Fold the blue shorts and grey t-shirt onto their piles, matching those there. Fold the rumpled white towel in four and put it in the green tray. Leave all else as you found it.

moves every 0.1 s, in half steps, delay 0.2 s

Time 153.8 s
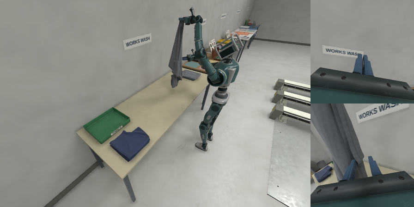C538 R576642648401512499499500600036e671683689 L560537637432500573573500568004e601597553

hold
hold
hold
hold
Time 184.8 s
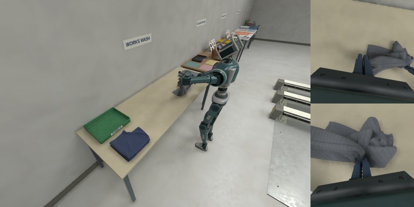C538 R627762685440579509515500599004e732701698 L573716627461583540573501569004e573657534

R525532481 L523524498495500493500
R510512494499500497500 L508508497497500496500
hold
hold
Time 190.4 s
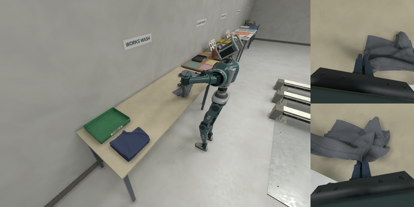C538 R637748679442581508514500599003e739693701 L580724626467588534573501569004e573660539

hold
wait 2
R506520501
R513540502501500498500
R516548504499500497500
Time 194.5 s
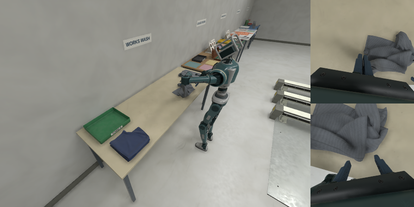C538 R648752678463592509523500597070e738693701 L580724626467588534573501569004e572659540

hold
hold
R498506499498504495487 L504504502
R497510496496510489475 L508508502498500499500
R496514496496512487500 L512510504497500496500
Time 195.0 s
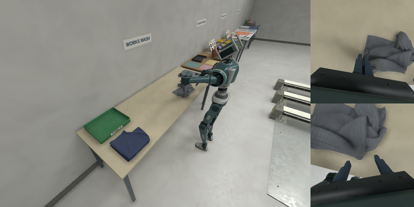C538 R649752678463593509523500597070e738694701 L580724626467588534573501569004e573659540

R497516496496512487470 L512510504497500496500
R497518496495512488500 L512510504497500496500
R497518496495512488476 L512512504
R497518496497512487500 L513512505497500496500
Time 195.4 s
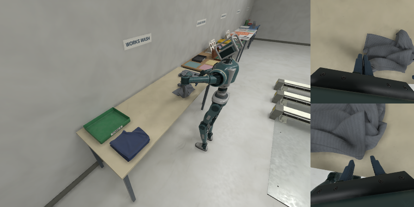C538 R648754678472596509531500595043e733697700 L582726627469589532573500569004e572660542

R497520496497512487483 L513512505
R499522497495512488500 L512512504497500496500
R499522497495512488496 L513514502
R498522499496512489500 L514512503496500498500
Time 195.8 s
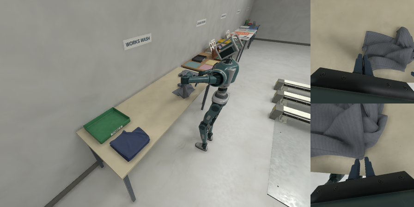C538 R647759677483598507540500592007e727701699 L585729628471591531573500569004e572661545

R498522499496512489500 L516514504496500498500
R498524499496514491500 L513514505497500496500
R498526499495514493495 L513514505497500496500
R498530499495514493500 L514514503496500496500
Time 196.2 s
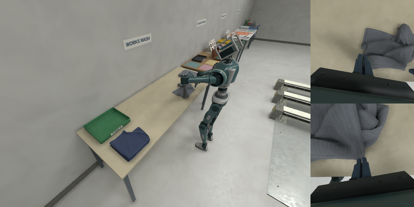C538 R647764676491599505549500587004e723704697 L588732629472592528572500569004e573663548

R498530499495514493500 L516516504
R498532499496516491500 L515516505497500496500
R498530499496514491500 L513514505497500496500
R500518500496508496500 L510510503
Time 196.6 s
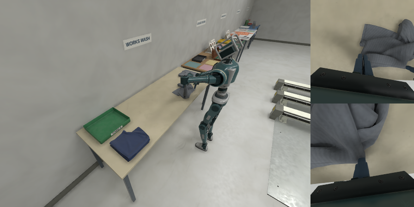C538 R647769676496600502556500583000e721706695 L591734629475593526572500569004e573664550

R500506500 L504504500
hold
hold
hold
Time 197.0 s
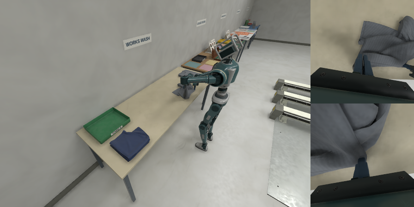C538 R646773676500600499562500579000e719708694 L593737630476594525572500569004e573665552

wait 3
R500502500
R500504500
R500504500
hold
R500502500
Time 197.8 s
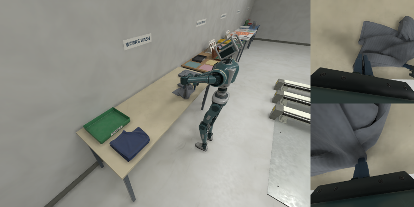C538 R646774676500600500562500579000e719708694 L593737630476594525572500569004e573665552

R500504500
R502502501
R510500503
R519502507
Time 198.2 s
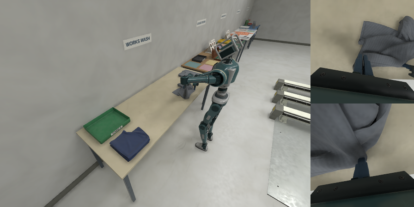C538 R646774676500600500562500579000e719708694 L593737630476594525572500569004e573665552

R524504510
R524502510
R525500508
R525502508
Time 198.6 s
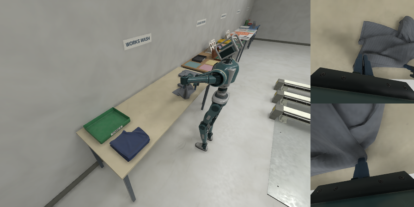C538 R650775678500600500562500579000e722707695 L593737630476594525572500569004e573665552

R524502510
R525502508
R525502508
R525502508
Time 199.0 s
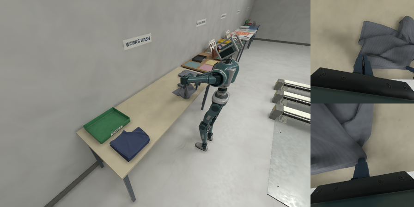C538 R655775679500600500562500579000e727705696 L593737630476594525572500569004e573665552

R524502510
R524502510
R524502510
R523502507
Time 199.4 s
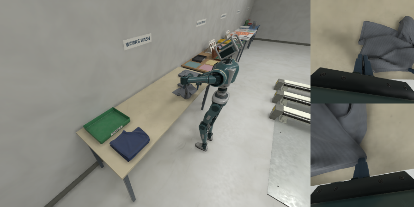C538 R661775682500600500562500579000e733702697 L593737630476594525572500569004e573665552

R515502505
hold
hold
hold
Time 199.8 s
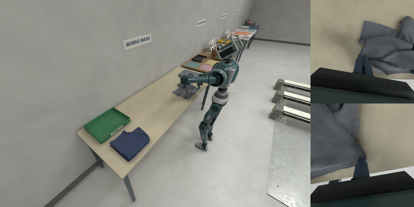C538 R664775683500600500562500579000e735700698 L593737630476594525572500569004e573665552

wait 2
R500476500501516498512
R499454502501532498517
R497456501502538501500
R497472501502538501511
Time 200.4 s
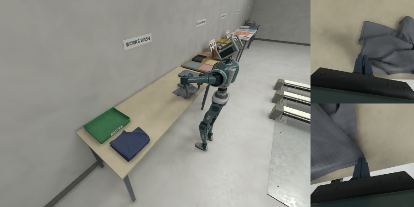C538 R664770683501600500570500571009e736699698 L593737630476594525572500569004e573665552

R497482501501538498500
R497484501500538500503
R497488501500538500500
R496488503500538500500
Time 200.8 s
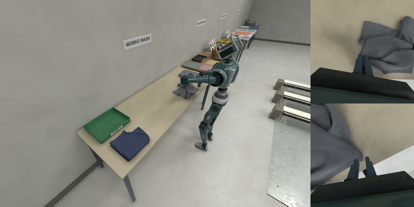C538 R664765683500600500587499549023e736699698 L593737630476594525572500569004e573665552

R496490500500538500500
R496490500500536500505
R496492500500536500500
R495492502500538500503
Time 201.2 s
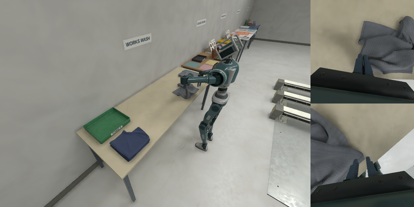C538 R663763683500600500597500526027e736699698 L593737630476594525572500569004e573665552

R495492502500538500500
R495494502500538500503
R495494502500538500500
R495496502501536498503
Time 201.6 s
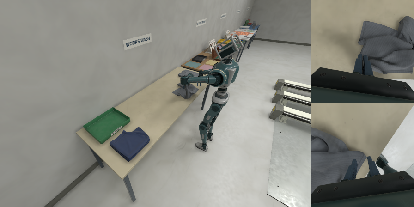C538 R662762684500600500600500498034e736701697 L593737630476594525572500569004e573665552

R495496502500536500500
R495498502502538501503
R495500502502538501500e496516489
R492500503500534500500
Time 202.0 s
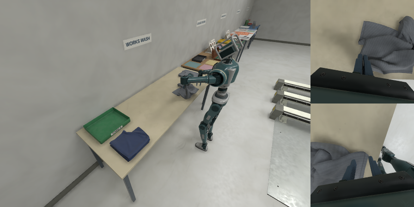C538 R661761684500600500596500471040e735702696 L593737630476594525572500569004e573665552

R495500502500522500500
hold
hold
hold
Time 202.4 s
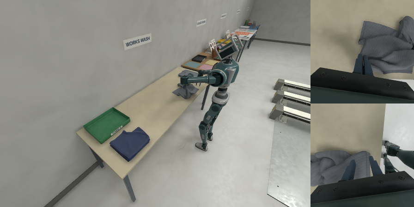C538 R660761685500600500588500452040e734705695 L593737630476594525572500569004e573665552

hold
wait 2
R504516497500506500497
R506532496500512500495
R507542495500516500500
